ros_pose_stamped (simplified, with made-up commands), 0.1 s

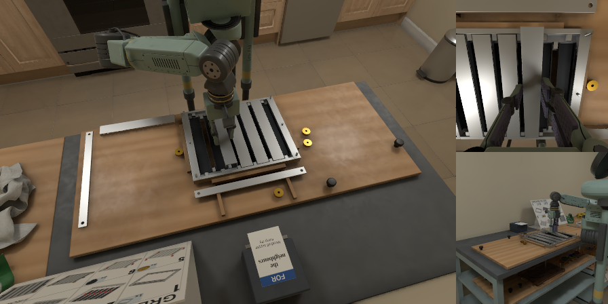R 578 -77 957, 5 0 -100, 0 -100 0, 33. Base. Camera 1026 -164 1556, -54 12 -84, 24 97 -1
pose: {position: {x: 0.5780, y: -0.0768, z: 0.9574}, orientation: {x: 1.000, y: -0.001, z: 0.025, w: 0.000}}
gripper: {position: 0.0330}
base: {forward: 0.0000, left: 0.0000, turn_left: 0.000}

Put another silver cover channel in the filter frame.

pose: {position: {x: 0.5790, y: -0.0768, z: 0.9494}, orientation: {x: 1.000, y: -0.001, z: 0.025, w: 0.000}}
gripper: {position: 0.0256}
base: {forward: -0.0001, left: -0.0001, turn_left: 0.000}
